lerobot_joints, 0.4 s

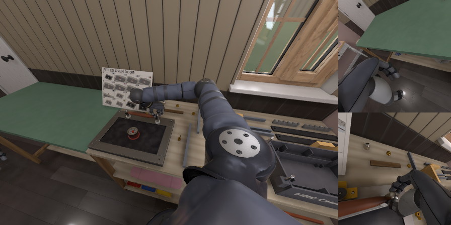R joints 78 59 -89 98 59 -111 138, 497 -424 98, 0 0 -100, -20 -98 0, 16, tips 13 30 124, 23 61 125, 5 62 125, -10 43 56, -22 42 51. L joints 74 29 -63 61 59 -64 16, 738 207 154, 0 0 -100, -97 22 0, 29, tips 15 -24 125, 24 -69 125, 6 -69 126, -10 -40 66, -21 -39 60. Torso joints 656. Base. Head -51 42. Camera 102 -65 594, 47 -57 -67, -77 -63 0
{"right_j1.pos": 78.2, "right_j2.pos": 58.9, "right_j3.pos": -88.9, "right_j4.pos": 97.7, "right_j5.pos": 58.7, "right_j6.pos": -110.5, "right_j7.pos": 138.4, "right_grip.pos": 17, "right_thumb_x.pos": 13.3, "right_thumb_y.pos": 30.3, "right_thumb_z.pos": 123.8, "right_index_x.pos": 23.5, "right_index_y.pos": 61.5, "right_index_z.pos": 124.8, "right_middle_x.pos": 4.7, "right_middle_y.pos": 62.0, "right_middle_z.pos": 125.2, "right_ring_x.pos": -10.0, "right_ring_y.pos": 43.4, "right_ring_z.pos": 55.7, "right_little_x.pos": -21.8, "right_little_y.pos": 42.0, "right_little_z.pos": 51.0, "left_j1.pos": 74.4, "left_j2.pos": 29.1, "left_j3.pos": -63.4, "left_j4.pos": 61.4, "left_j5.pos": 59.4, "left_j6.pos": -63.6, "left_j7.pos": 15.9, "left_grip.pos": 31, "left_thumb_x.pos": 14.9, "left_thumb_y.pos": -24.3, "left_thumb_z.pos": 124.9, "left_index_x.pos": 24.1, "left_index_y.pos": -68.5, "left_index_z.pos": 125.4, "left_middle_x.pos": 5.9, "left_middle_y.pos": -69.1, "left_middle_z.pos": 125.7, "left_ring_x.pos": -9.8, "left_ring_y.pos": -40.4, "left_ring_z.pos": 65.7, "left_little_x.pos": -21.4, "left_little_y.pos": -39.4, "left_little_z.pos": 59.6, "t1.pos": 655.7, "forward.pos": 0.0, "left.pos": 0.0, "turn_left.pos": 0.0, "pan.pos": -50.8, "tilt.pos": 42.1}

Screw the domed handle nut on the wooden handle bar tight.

{"right_j1.pos": 78.3, "right_j2.pos": 58.7, "right_j3.pos": -88.8, "right_j4.pos": 97.5, "right_j5.pos": 58.9, "right_j6.pos": -110.6, "right_j7.pos": 138.2, "right_grip.pos": 22, "right_thumb_x.pos": 13.4, "right_thumb_y.pos": 27.2, "right_thumb_z.pos": 123.9, "right_index_x.pos": 23.2, "right_index_y.pos": 64.7, "right_index_z.pos": 125.2, "right_middle_x.pos": 4.3, "right_middle_y.pos": 64.5, "right_middle_z.pos": 125.5, "right_ring_x.pos": -10.3, "right_ring_y.pos": 42.9, "right_ring_z.pos": 55.9, "right_little_x.pos": -21.2, "right_little_y.pos": 41.2, "right_little_z.pos": 51.7, "left_j1.pos": 74.4, "left_j2.pos": 29.1, "left_j3.pos": -63.4, "left_j4.pos": 61.3, "left_j5.pos": 59.4, "left_j6.pos": -63.6, "left_j7.pos": 15.8, "left_grip.pos": 31, "left_thumb_x.pos": 15.0, "left_thumb_y.pos": -24.0, "left_thumb_z.pos": 124.9, "left_index_x.pos": 24.1, "left_index_y.pos": -68.6, "left_index_z.pos": 125.4, "left_middle_x.pos": 5.9, "left_middle_y.pos": -69.1, "left_middle_z.pos": 125.7, "left_ring_x.pos": -9.8, "left_ring_y.pos": -39.8, "left_ring_z.pos": 64.9, "left_little_x.pos": -21.1, "left_little_y.pos": -38.9, "left_little_z.pos": 59.3, "t1.pos": 655.7, "forward.pos": 0.0, "left.pos": 0.0, "turn_left.pos": 0.0, "pan.pos": -50.7, "tilt.pos": 42.1}
